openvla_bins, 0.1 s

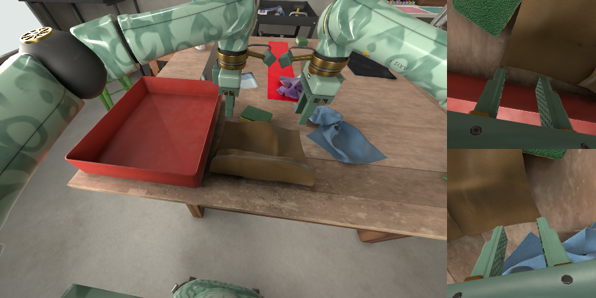R 219 -97 429, 0 63 78, 13 -77 62, 37. L 20 -121 447, 0 62 79, -15 78 -61, 37. Base. Head 8 52. Camera 365, 0 -62 -79

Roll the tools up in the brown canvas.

128 129 131 128 128 128 86 128 129 131 128 128 128 86 128 128 128 128 128
